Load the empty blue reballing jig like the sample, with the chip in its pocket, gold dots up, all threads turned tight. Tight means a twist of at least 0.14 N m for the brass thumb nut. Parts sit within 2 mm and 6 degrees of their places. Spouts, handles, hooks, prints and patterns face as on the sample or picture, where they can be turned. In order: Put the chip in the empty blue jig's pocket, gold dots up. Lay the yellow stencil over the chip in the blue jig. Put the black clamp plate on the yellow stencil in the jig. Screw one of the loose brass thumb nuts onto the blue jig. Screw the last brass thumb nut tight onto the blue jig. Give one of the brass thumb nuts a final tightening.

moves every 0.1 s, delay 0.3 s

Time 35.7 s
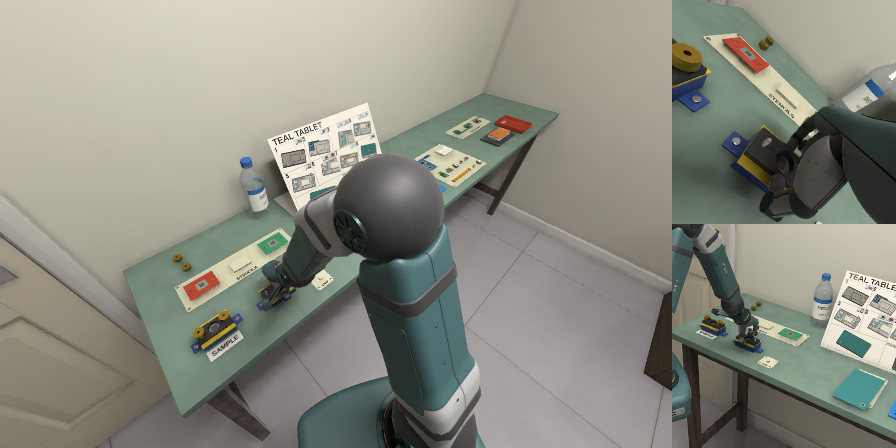C544 R458667354499600501435499576022t517521607i517572608m506545563e511541298

Rt499497500m500498507
Rt500498500i500502500m500498508
Rt502499500m500500506
R500500500t502499500i500499500m500501504
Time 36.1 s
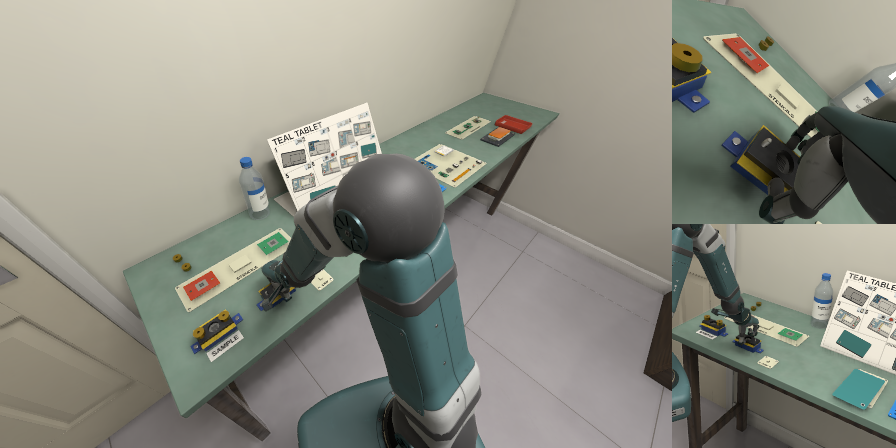C544 R458667354499600501435499576029t514516607i516577608m506544565e511541298

R500498500m500501503
R500492500
R500486500
R500484500t500501500
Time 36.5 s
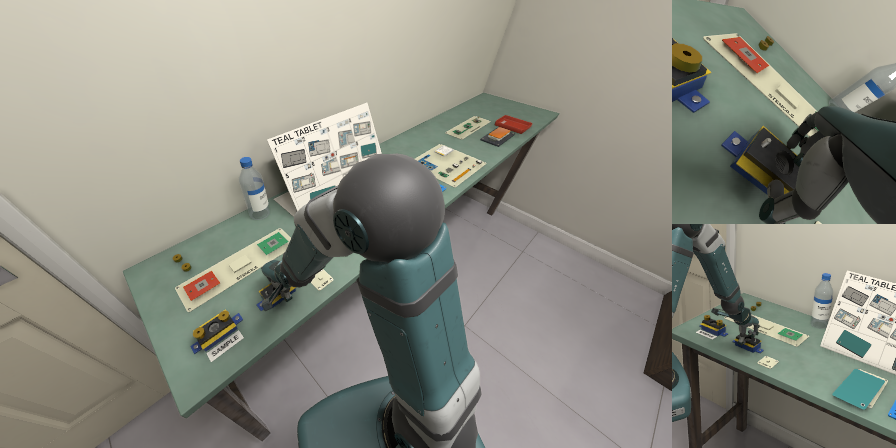C544 R458667354500600501435499576030t515516607i516578608m506543572e511541298

R500485500
R500490500
hold
hold
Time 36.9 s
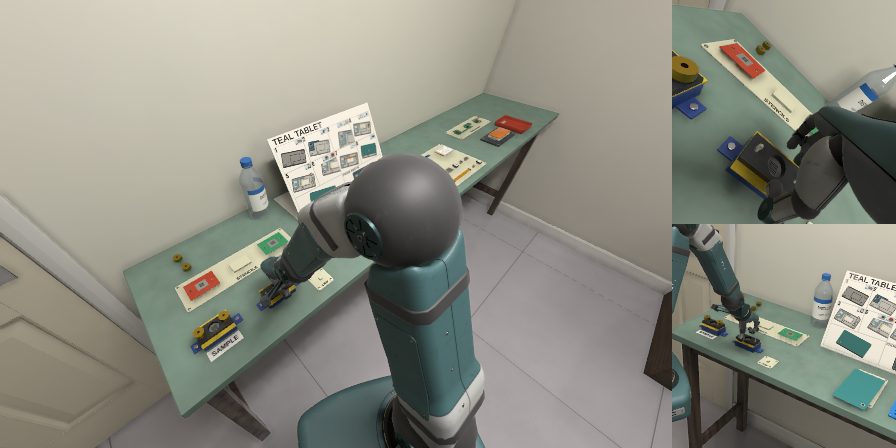C544 R458662354499600501435499576030t516516607i516578608m506544574e514539294

hold
Rt500499501i500501502m500500501
Rt501495508i500507510m499501512
Rt502486515i502517516m498514535
Rt498478515i505524514m499537547
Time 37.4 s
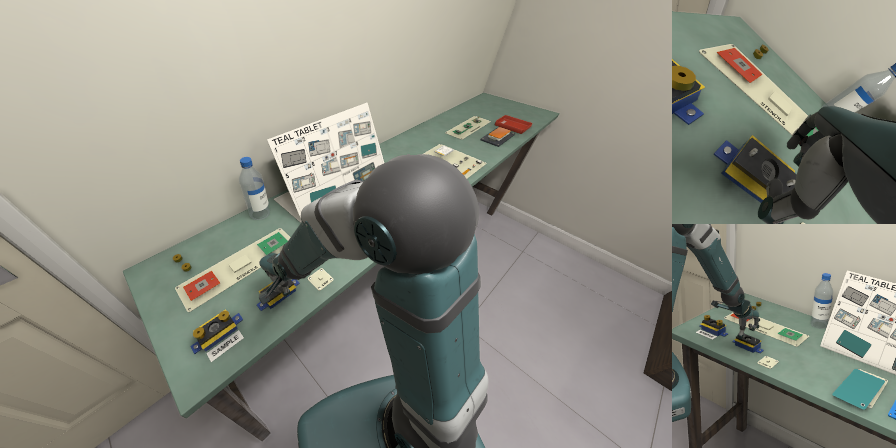C544 R458660354499600501435499576029t516516607i516578608m506544574e515538293

Rt498478508i506517507m501558538
Rt499485502i506507501m502545518
Rt500494500i504503500m502528503
Rt500496499i502503499m501513499
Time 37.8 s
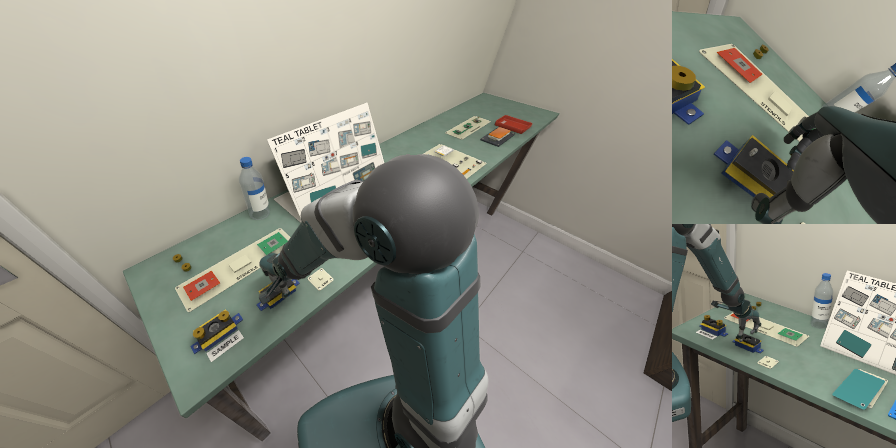C544 R458660354499600501435499576078t516496624i520602625m505575622e515538293

Rt499498500m500508500
hold
hold
hold
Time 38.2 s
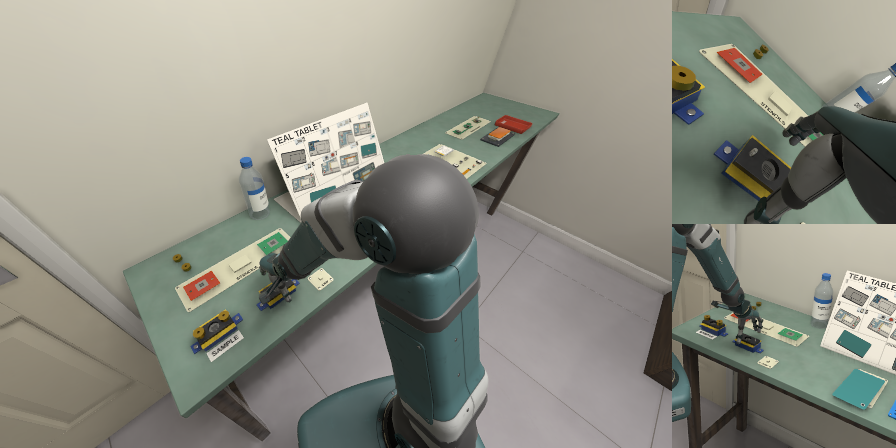C544 R458660354499600501435499576096t515488623i523605624m507605625e515538293

R499489500502500502500t500514502i500488502m500491500
R496478501505500505500t500517502i500483502m500488500
R485476503507499507500t500516501i500485501m500489500
R472481507508497508500t500511500i500489500m500488500
R461488511508496509500t500510500i500490500m500488500
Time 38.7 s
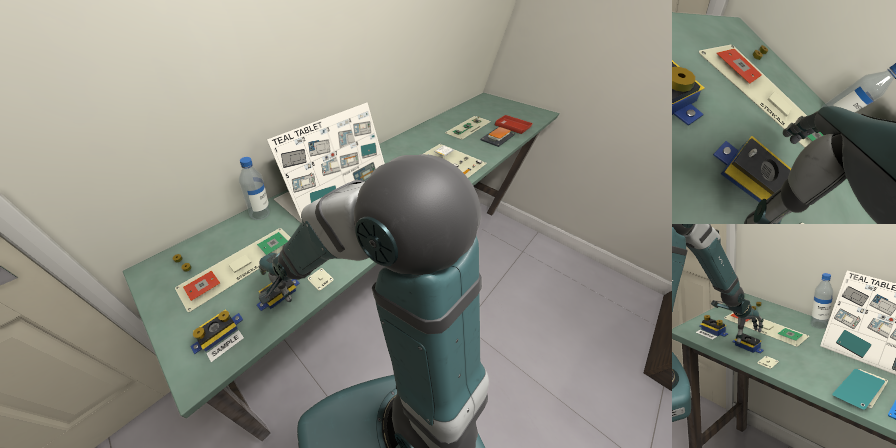C545 R457657354497600503435496576092t515494624i523599625m506602626e518537290

R455494512508496509500t500513500i500489500m500488500
R453497512508496509500t500512500i500489500m500488500
R452499512507495509500t500510500i500494500m500488500
R453500512506496507500t500502500i500494500m500490500
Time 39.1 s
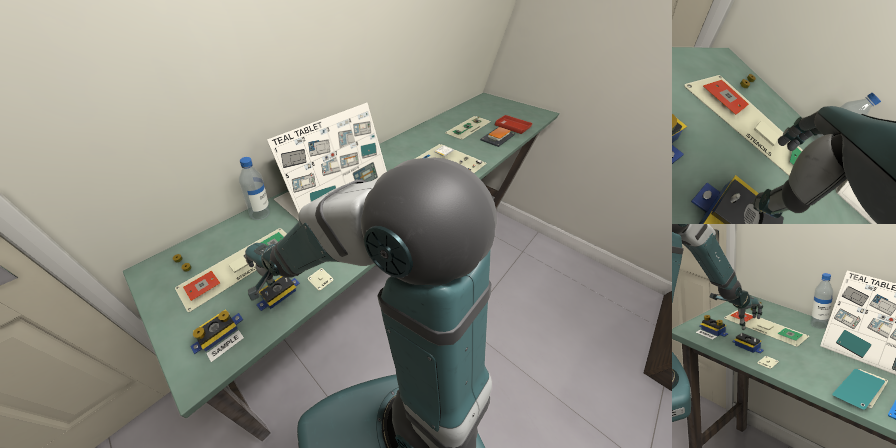C544 R444650358485598514433479572060t515509625i523583626m506587625e513539292

R453502512504496506500t500502500
R452504512503496503500t500502499i500497499m500498499
R452506513502496501500t501512498i500493499m500495499
R452508513500496499500t500503499i500497499m500498499
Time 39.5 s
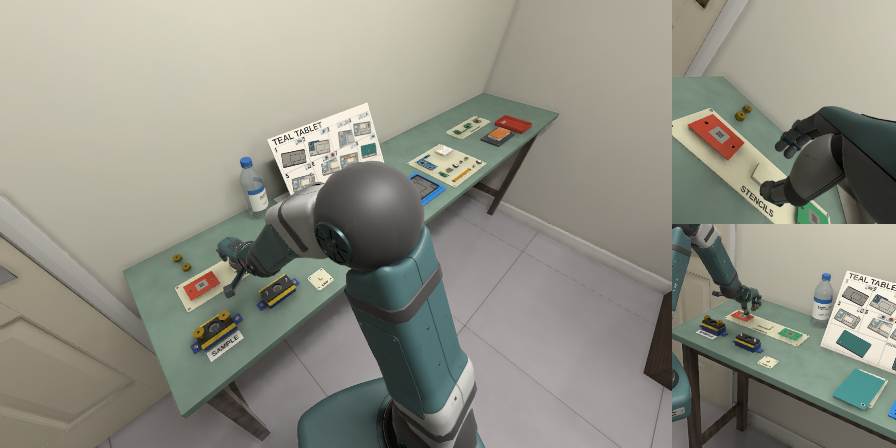C544 R426649364474594521432467565040t515520625i523575626m506575626e505543297

R452510513498496496500t501508498i500495499m500494499
R453511513497496495500t500495501i500503501m500502501
R455512513497496494500t500496501
R462510511497497495500
